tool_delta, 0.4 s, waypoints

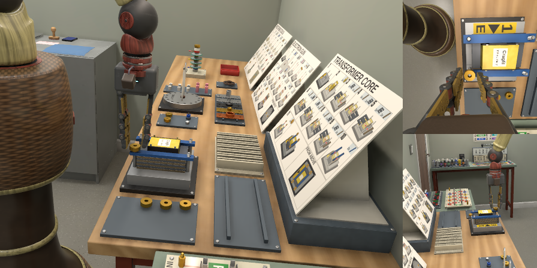R -126 388 812, -1 100 0, 100 1 -2, 31. Base. Camera 498, 4 41 91, 100 -9 0

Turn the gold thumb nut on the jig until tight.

R500500502500500410500 B500500500
